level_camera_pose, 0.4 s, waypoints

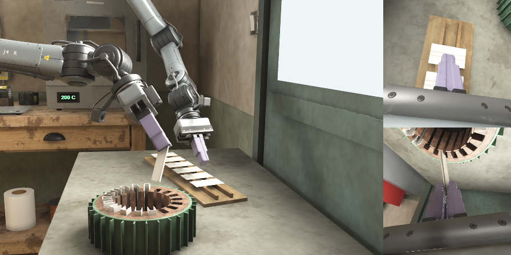R -56 177 791, 54 75 -38, 11 39 92, 10. L 35 277 1055, 29 71 -64, -91 0 -41, 0. Base. Camera 353, 0 18 98, 100 -1 0
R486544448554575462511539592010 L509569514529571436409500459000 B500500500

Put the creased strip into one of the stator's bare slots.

R481546441549572451561512579007
